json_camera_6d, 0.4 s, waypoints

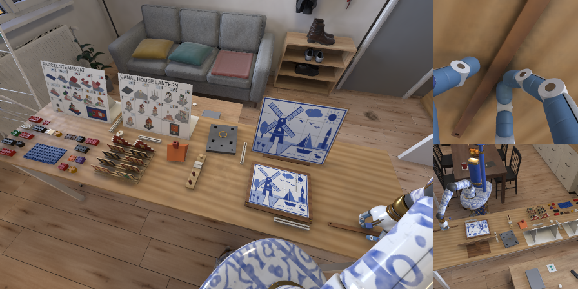R 608 333 710, -1 65 76, 21 -75 63, 19, tips 0 -39 146, 6 2 146, -7 2 146. Base. Head 45 54. Camera 789, 0 -59 -81
{"arm": {"position": [0.608, 0.333, 0.710], "rotation": [-0.978, -0.164, 0.126, 0.207, -0.746, 0.633], "gripper": 0.019, "thumb": [0.000, -0.039, 0.146], "index": [0.006, 0.002, 0.146], "middle": [-0.007, 0.002, 0.146]}, "base": [0.000, 0.000, 0.000], "head": [0.785, 0.936]}

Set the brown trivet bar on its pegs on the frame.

{"arm": {"position": [0.608, 0.335, 0.713], "rotation": [-0.978, -0.163, 0.127, 0.207, -0.747, 0.632], "gripper": 0.005, "thumb": [0.000, -0.039, 0.146], "index": [0.003, 0.002, 0.144], "middle": [-0.005, 0.003, 0.145]}, "base": [0.000, 0.000, 0.000], "head": [0.785, 0.936]}
